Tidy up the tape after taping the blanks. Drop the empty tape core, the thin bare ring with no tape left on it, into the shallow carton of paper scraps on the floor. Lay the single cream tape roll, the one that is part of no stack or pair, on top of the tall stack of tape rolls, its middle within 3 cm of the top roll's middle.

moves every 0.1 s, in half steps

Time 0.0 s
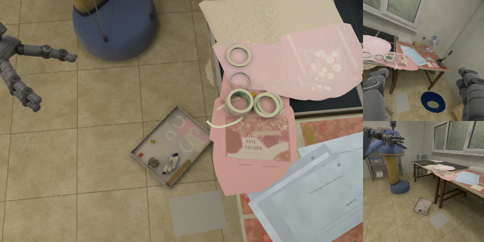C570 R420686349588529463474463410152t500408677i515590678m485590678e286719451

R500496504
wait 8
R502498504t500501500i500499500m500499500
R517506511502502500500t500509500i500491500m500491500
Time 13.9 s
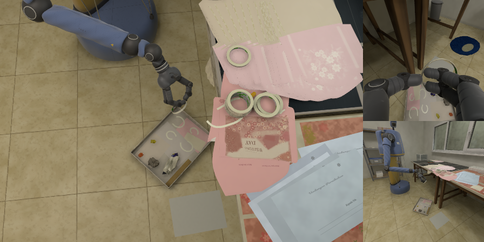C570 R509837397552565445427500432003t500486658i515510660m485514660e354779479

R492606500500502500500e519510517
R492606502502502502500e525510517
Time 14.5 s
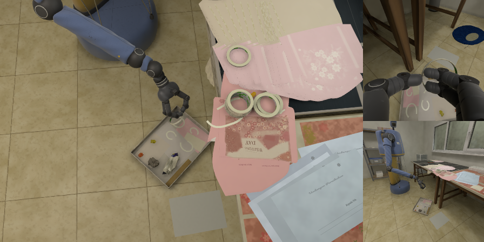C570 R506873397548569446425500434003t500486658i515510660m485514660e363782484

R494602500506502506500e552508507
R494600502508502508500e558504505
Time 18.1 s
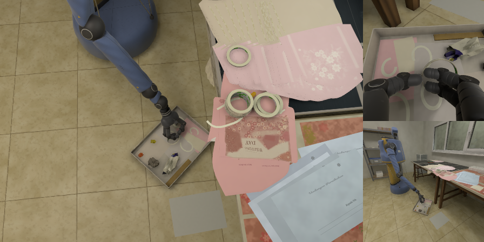C570 R503960397537581455422500437003t500486658i515510660m485514660e401818483

hold
R500496500t500501499i500498499m500499499
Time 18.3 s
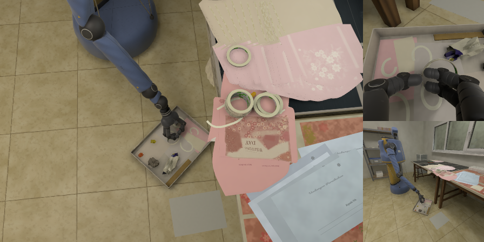C570 R503960397537581455422500437003t500486658i515510660m485514660e401818483

Rt500499500i500499500m500499500
Rt500498500i500502500m500502500
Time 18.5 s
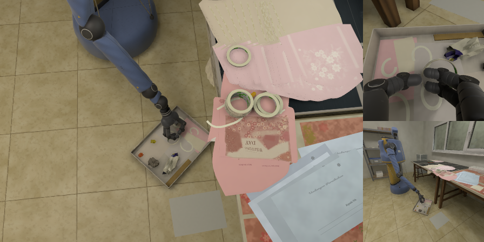C570 R503960397537581455422500437004t500486658i515510660m485514660e401818483

Rt500497500i500503500m500503500
Rt500496500i500505500m500505500
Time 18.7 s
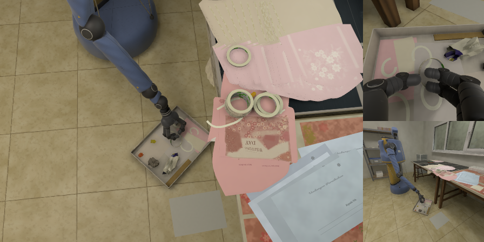C570 R503960397537581455422500437008t500484658i515511660m485516660e401818483

Rt500491500i500512500m500510500
Rt500490501i500513500
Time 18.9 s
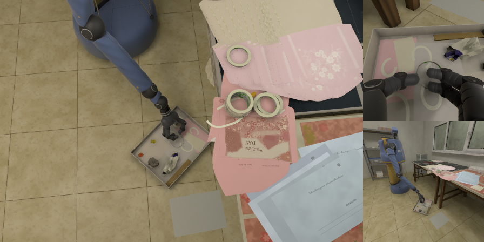C570 R503960397537581455422500437018t500478658i515518660m485521660e401818483

hold
hold
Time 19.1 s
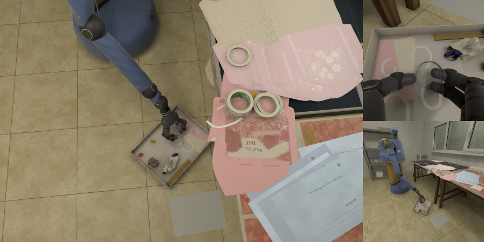C570 R503960397537581455422500437028t500474659i515524660m485525660e401818483

Rt500499500
Ri500501500
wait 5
R500496498
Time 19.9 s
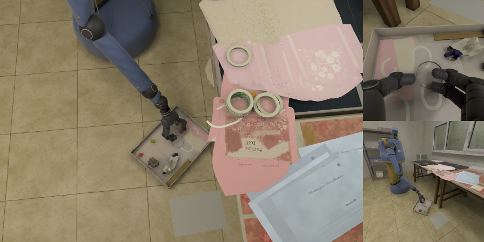C570 R503960397537581455422500437030t500473659i515525660m485525660e401818483

hold
hold
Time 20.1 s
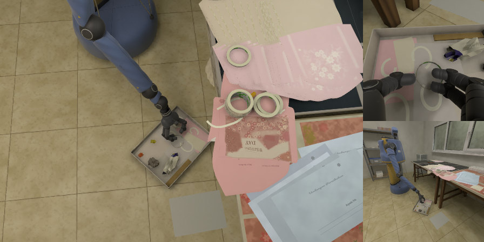C570 R503960396537581455422500437030t500473659i515525660m485525660e401818483

hold
R498494500
R500486500e508488500
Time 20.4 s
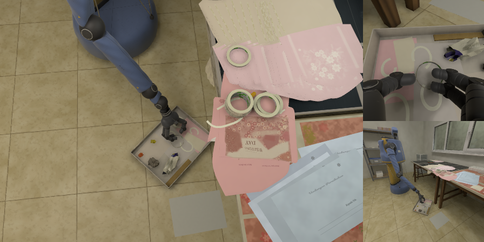C570 R503960396537581455422500437030t500473659i515525660m485525660e401818483

R500476500e510474499
R502464502e512462499
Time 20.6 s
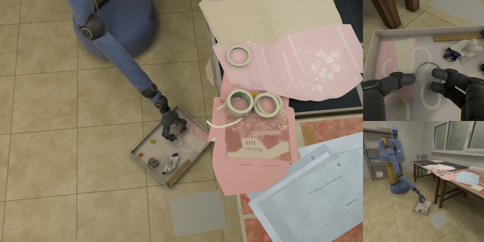C570 R503957396537581455422500437030t500473659i515525660m485525660e401816483

R500456502e506458500
R500446500e496458500
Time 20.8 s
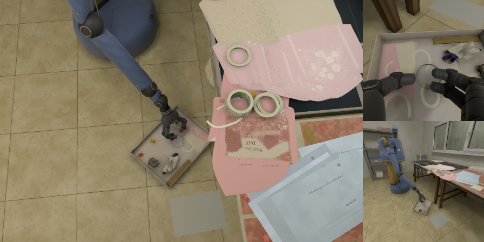C570 R503953396537581455422500437030t500473659i515525660m485525660e401812484

R498444500e492460500
R500450500e502458500
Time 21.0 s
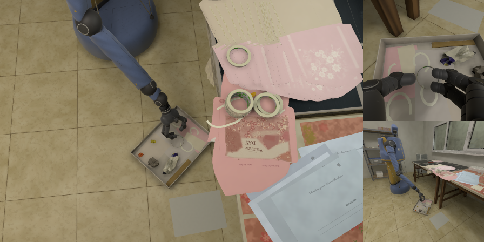C570 R503947396537581455422500437030t500473659i515525660m485525660e399808484

R500456500e508456498
R500458502e506458498
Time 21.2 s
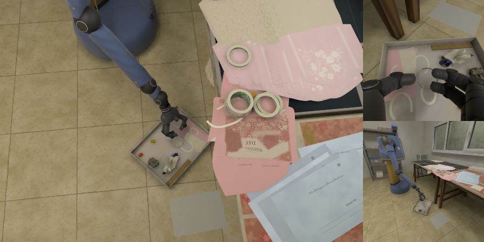C570 R503944396537581455422500437030t500473659i515525660m485525660e399804484

R498458502e506458498
R500456500e508458500
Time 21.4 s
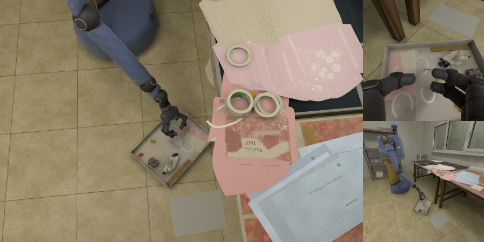C570 R503938396537581455422500437030t500473659i515525660m485525660e399799484

R500456500e510456499
R500456502e508456498
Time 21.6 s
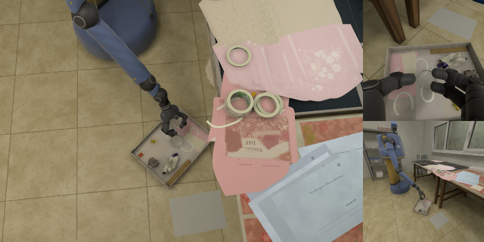C570 R503934396537581455422500437030t500473659i515525660m485525660e399795484

R500458502e510456497
R500456500e508456498
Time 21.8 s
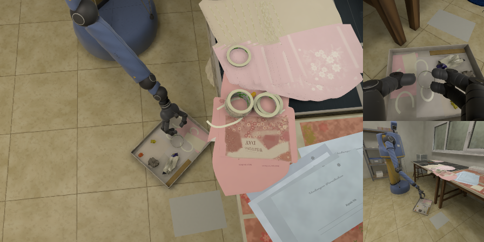C570 R503930396537581455422500437030t500473659i515525660m485525660e399790484

R500454500e508456500
R500452500e506456500
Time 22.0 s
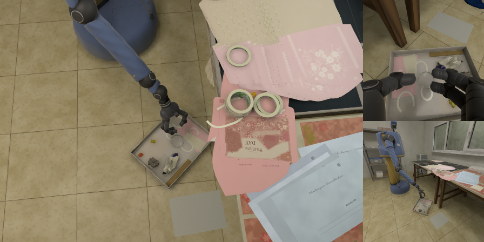C570 R503925396537581455422500437030t500473659i515525660m485525660e399786484

R500456502e508456498
R500458502e508456498
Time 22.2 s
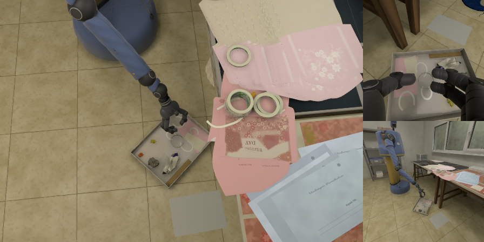C570 R503921396537581455422500437030t500473659i515525660m485525660e399781484

R498458500e508458498
R500456500e508458500
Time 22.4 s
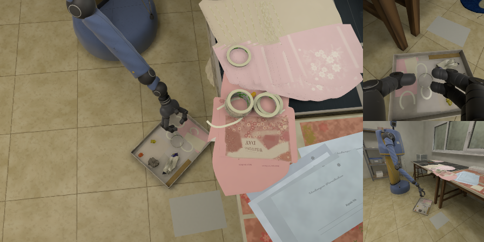C570 R503917396537581455422500437030t500473659i515525660m485525660e399777484

R500458500e512456497
R500466502e522454497
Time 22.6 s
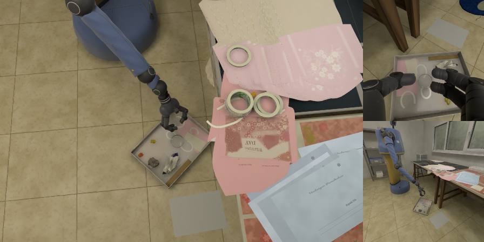C570 R503912396537581455422500437030t500473659i515525660m485525660e399773484

R500478502e524462497
R500488502e518480497
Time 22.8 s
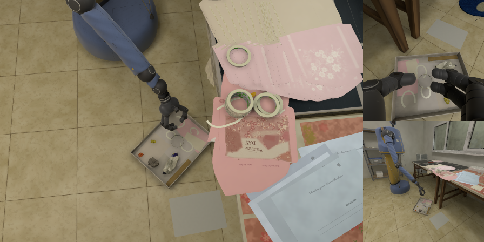C570 R503910396537581455422500437030t500473659i515525660m485525660e401768483

Re508496498
hold
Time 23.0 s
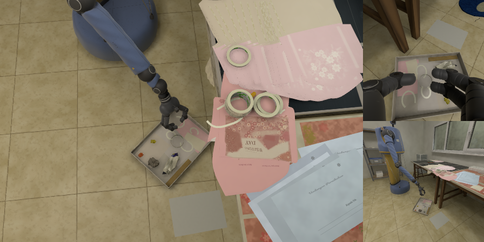C570 R503910396537581455422500437030t500473659i515525660m485525660e402768484

hold
hold
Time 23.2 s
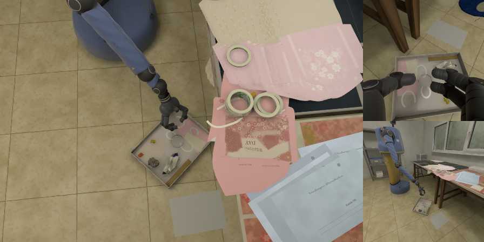C570 R503910396537581455422500437030t500473659i515525660m485525660e401768484

R500476504496498498500
R502452508494498496500
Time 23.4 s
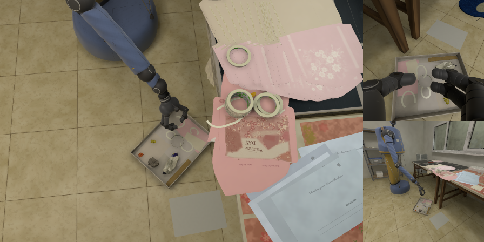C570 R503908396537581454423500437030t500473659i515525660m485525660e399769484

R503428512494498492500
R505408516491496490500e408514509
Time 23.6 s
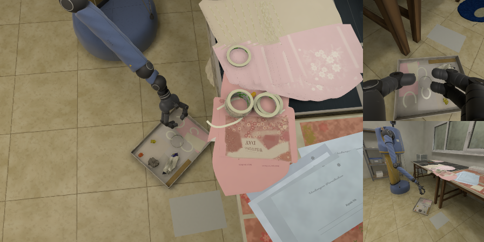C570 R504901398539579453423500436030t500473659i515525660m485525660e390771486

R503398518489494491500e406508505
R505392518489494491500e414506505
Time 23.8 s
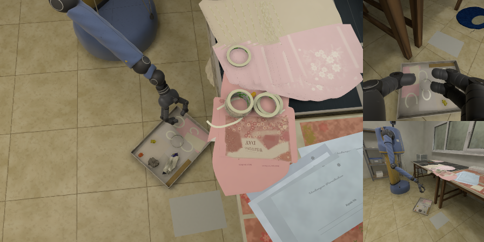C570 R504891400543576451424500435030t500473659i515525660m485525660e380772487

R507392518489494491500e424502504
R507390518491494490500e430498502
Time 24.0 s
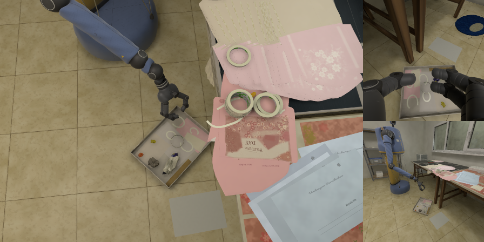C570 R505879401546573449426500433030t500473659i515525660m485525660e371772487

R505388520492496492500e436496500
R505388520492496492500e444494497
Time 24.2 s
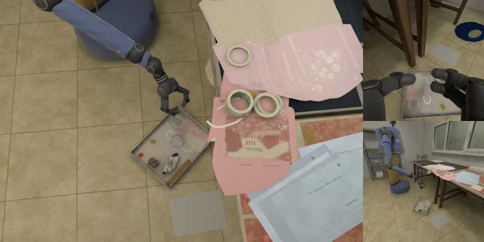C570 R505868403548570448427500432030t500473659i515525660m485525660e364772487

R507390520492496492500e450492495
R507390518494496494500e456492492
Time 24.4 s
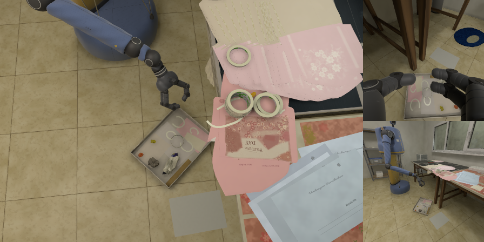C570 R506856406551568447428500431030t500473659i515525660m485525660e358771487

R507388518496496496500e461492490
R507390518496496496500e465490490
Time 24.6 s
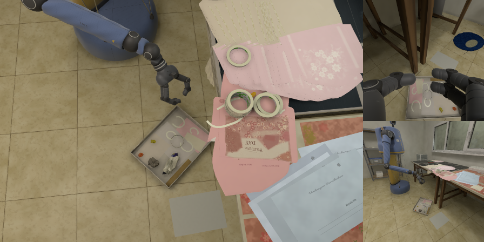C570 R506845407552567447429500430030t500473659i515525660m485525660e354770486

R507390518496496496500e471490490
R507388518496496496500e475490487
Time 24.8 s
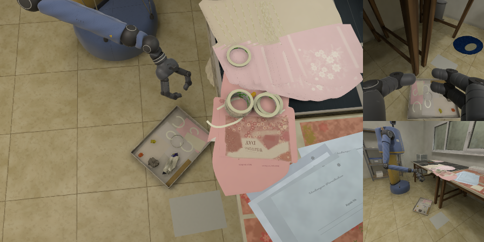C570 R507833409554565447430500429030t500473659i515525660m485525660e350769485

R507388520498496498500e479490487
R507392520e487490487
